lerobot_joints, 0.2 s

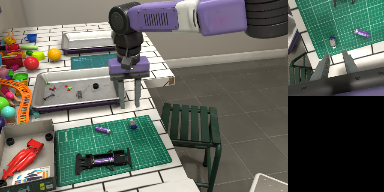R joints -78 77 102 85 -78 -77 36, 756 338 73, 1 0 -100, 71 70 0, 34. Torso joints 432. Camera 348 910 542, 45 -72 -53, -85 -53 0
{"j1.pos": -77.8, "j2.pos": 77.3, "j3.pos": 102.3, "j4.pos": 84.7, "j5.pos": -78.0, "j6.pos": -76.6, "j7.pos": 35.8, "grip.pos": 31, "t1.pos": 431.6}

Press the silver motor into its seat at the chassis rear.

{"j1.pos": -78.0, "j2.pos": 77.7, "j3.pos": 103.7, "j4.pos": 84.6, "j5.pos": -78.6, "j6.pos": -75.2, "j7.pos": 36.0, "grip.pos": 31, "t1.pos": 430.3}
